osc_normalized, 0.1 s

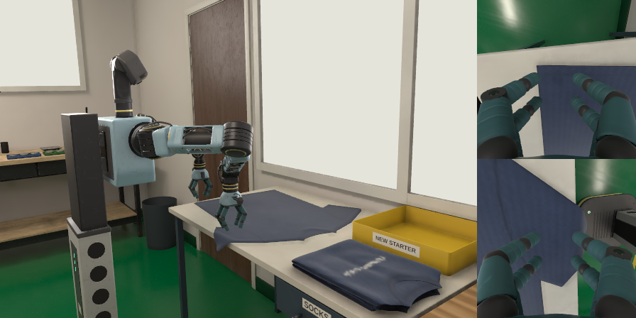R 372 -204 51, 0 0 -100, -99 11 0, 40, tips 19 -28 131, 19 28 131, -19 28 131, -19 -28 131. L 499 287 51, 0 0 -100, 99 -11 0, 40, tips 19 28 131, 19 -28 131, -19 -28 131, -19 28 131. Base. Camera -358 -1374 532, 54 82 -16, 83 -55 -3

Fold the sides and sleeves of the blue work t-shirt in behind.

[-0.003, 0.000, -0.015, 0.000, 0.000, 0.000, 0.29, 0.000, 0.000, 0.000, 0.000, 0.000, 0.000, 0.000, 0.000, 0.000, 0.000, 0.000, 0.000, 0.001, -0.002, -0.015, 0.000, 0.000, 0.000, 0.29, 0.000, 0.000, 0.000, 0.000, 0.000, 0.000, 0.000, 0.000, 0.000, 0.000, 0.000, 0.000, 0.000, 0.000, 0.000]
